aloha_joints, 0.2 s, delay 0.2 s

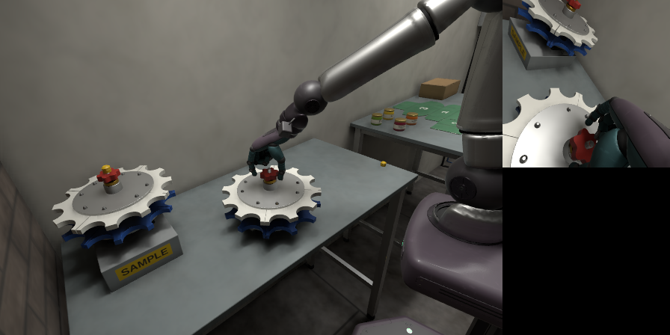R joints 30 12 48 115 -27 21 23, 503 117 1007, 0 0 -100, 97 23 0, 41, tips 15 7 124, 15 83 125, 6 44 74, -10 41 66, -22 39 60. Torso joints 645. Base. Camera 128 619 1374, 57 -67 -48, -79 -61 -8
[0.532, 0.206, 0.837, 2.009, -0.467, 0.372, 0.397, 0.42, 0.015, 0.007, 0.124, 0.015, 0.083, 0.125, 0.006, 0.044, 0.074, -0.010, 0.041, 0.066, -0.022, 0.039, 0.060, 0.645, 0.000, 0.000, 0.000]

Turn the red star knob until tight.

[0.610, 0.202, 0.890, 2.022, -0.397, 0.362, 0.289, 0.39, 0.015, 0.011, 0.125, 0.015, 0.082, 0.125, 0.006, 0.044, 0.073, -0.010, 0.041, 0.066, -0.021, 0.039, 0.059, 0.645, 0.000, 0.000, 0.000]
